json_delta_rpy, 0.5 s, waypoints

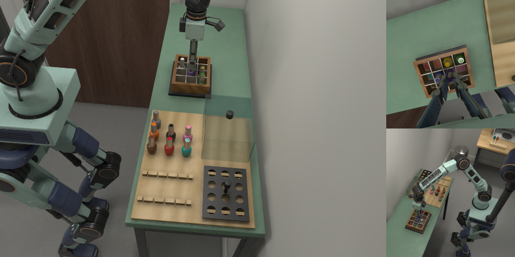R 484 268 100, 0 0 -100, -1 -100 0, 16. Camera 482 -634 779, 2 65 -76, 100 5 7

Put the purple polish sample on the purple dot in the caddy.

{"arm": {"position": {"x": 0.0, "y": 0.0, "z": -18.0}, "rotation": {"roll": 0.0, "pitch": -0.1, "yaw": 0.1}, "grip": 0.20}}
